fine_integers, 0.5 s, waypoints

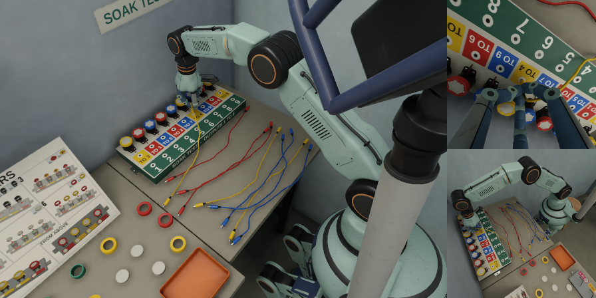R 620 -54 80, 1 0 -100, -2 100 0, 0, tips 0 -5 144, 8 2 145, -8 1 145. Base. Camera -1 489 781, 43 -49 -76, -77 -64 -3
61995,-5389,8009,-348,31336,-47,0,0,-539,14384,811,205,14506,-800,105,14515,0,0,0

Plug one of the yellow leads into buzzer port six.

62060,-5425,7034,-349,31295,-52,0,0,-26,14086,-412,-279,13799,514,-266,13813,-34,5,0
